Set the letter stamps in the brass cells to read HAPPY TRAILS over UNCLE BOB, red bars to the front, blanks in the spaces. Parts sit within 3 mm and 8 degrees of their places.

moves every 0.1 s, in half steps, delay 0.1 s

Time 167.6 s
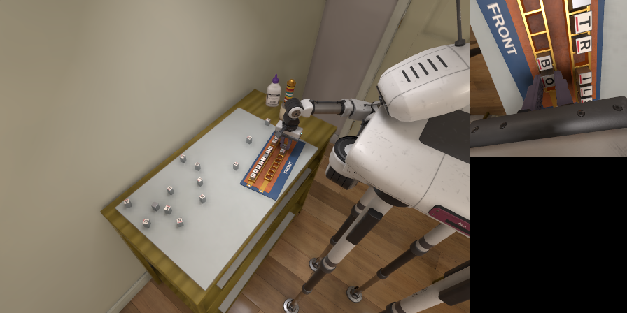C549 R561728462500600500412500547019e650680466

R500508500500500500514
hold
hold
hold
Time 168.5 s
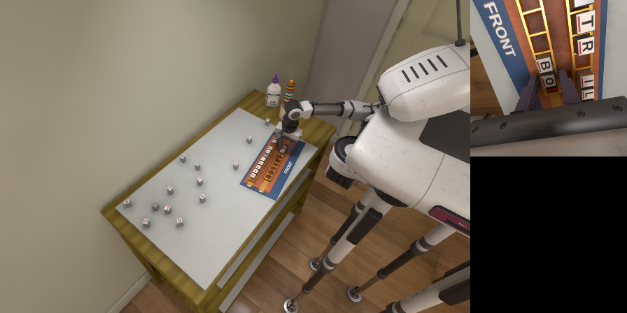C549 R561730462500600500412500547033e650679466

R486466498500512500500
R470470494500522500500
R447478492500538500500
R427486491500554500500e427466539
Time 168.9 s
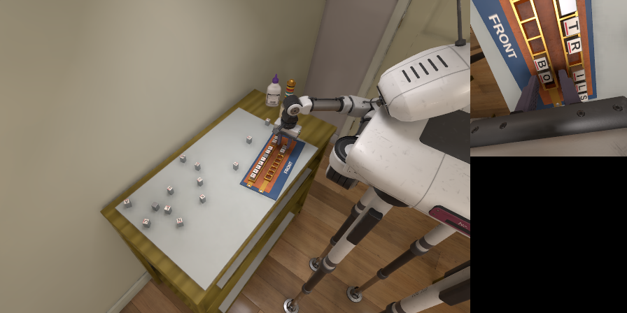C549 R556723461500600500418500557033e643674470

R407492489500568500500e404462543
R396496486500578500500e390466540
R390498484500582500500e385468533
R390498484500582500500e386468524
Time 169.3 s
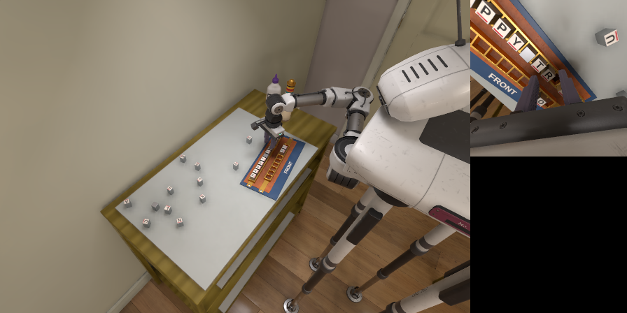C549 R536721459501600500458500591033e620666478

R392500485501582501500e387472514
R390500487500584503500e387478505
R389500485500584503500e390484499
R390500484500582500500e391484492
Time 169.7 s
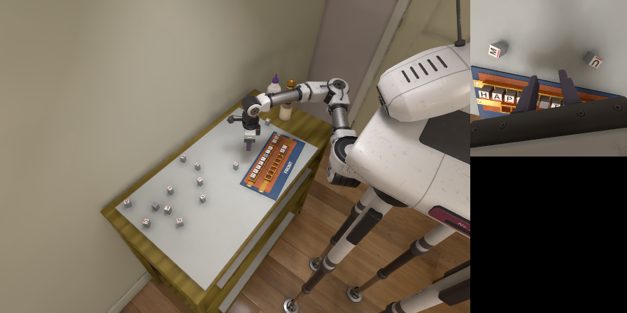C549 R515721456500600500511500599033e601662480

R392500485500582500500e395486485
R390500487501582501500e396488478
R390500487500582503500e398492472
R390500487500584503500e399496465
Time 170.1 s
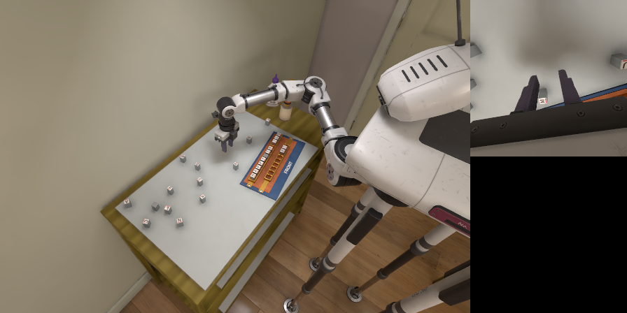C549 R488721452501600500572499569033e571658475

R390502487501584501500e400500458
R392502485501582501500e399502451
R390502487500582503500e403508446
R393504486500580503500e408512440
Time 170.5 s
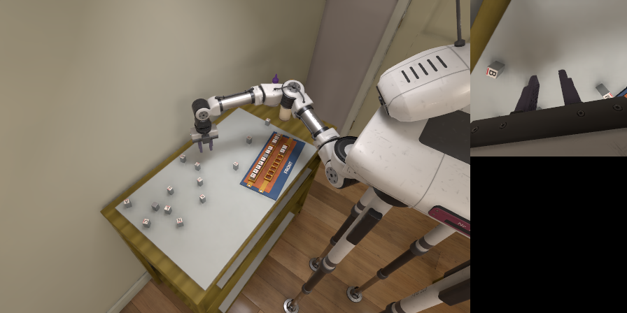C549 R464721449501600500599499514033e549659465

R407510489500570500500e419518440
R426516492500558500500e432522446
R449518497501540501500e454518461
R470516500501524501500
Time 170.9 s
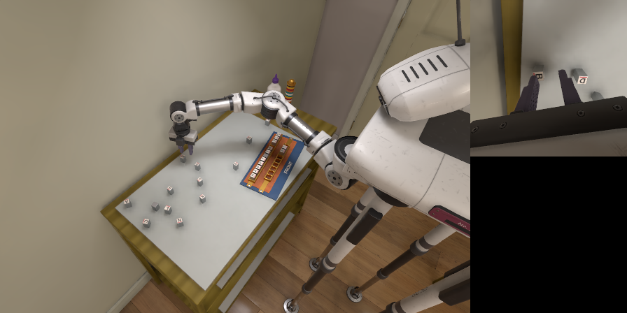C549 R445723447501600500594499466033e533663453

R489510501
hold
hold
R499500501
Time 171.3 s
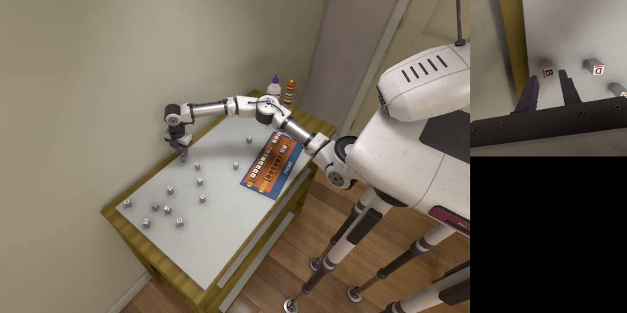C549 R443725446500600500591500460033e532664452

hold
R500500500500502500500
hold
hold
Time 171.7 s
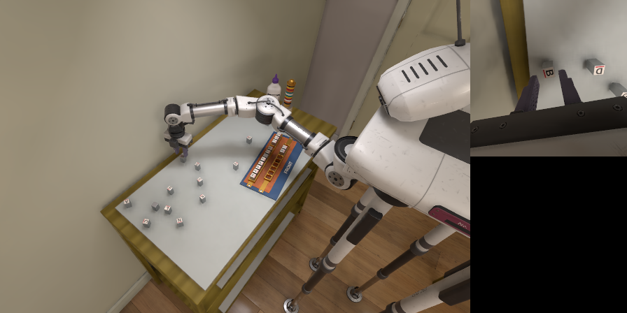C549 R442725447500600500591500459033e532664452

R500510500
R500522500
R500528500
R500526500
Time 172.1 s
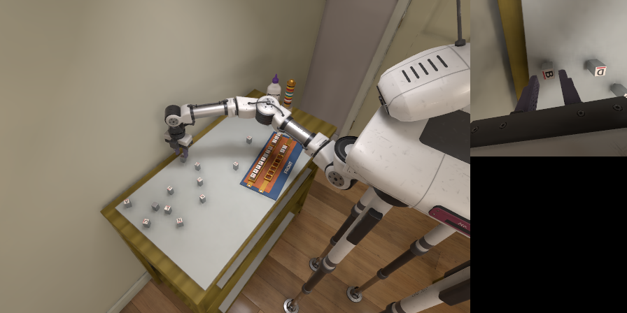C549 R442728447500600500591500459033e532666452

R500522500
R500514500500500500467
R500506500
R500502500
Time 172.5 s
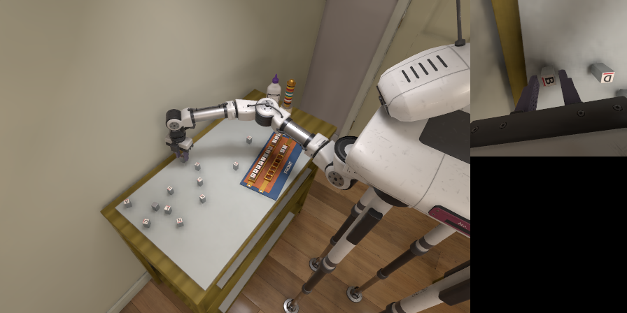C549 R442732447500600500591500459033e532668452

hold
hold
hold
R500498500
